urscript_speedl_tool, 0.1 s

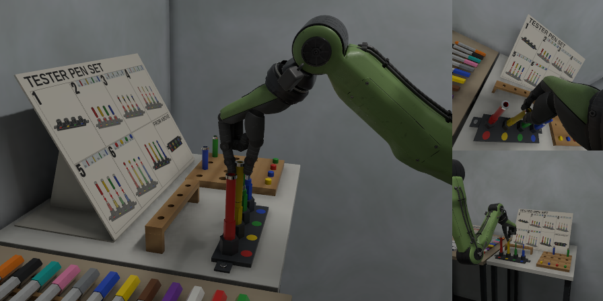R 28 225 607, -2 100 1, -83 -2 55, 0, tips 9 36 125, 22 56 127, 7 44 72, -10 41 64. Camera 1208, 1 31 95, 100 -3 0

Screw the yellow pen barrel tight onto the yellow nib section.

speedl(in_tool([0.000, 0.000, 0.000, 0.00, 0.00, 0.00]), a=5)
rq_move(255)
set_thumb([0.000, 0.000, 0.000])
set_index([-0.026, 0.009, -0.008])
set_middle([0.000, 0.000, 0.000])
set_ring([0.000, 0.000, 0.000])
